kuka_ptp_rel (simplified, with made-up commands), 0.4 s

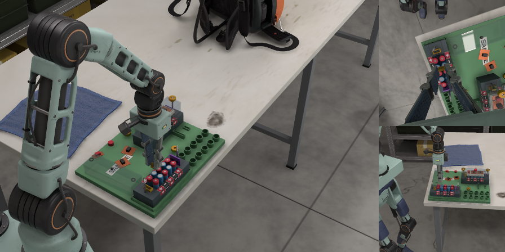R joints -30 17 -6 123 2 39 2, 382 163 1004, 1 0 -100, -36 93 0, 17. Torso joints 423. Base. Camera -101 -791 2066, 40 64 -66, 84 -54 0

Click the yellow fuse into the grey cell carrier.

PTP_REL {A1 0.99, A2 0.09, A3 0.61, A4 7.05, A5 0.35, A6 -7.16, A7 -2.51}
GRIP(9.3)
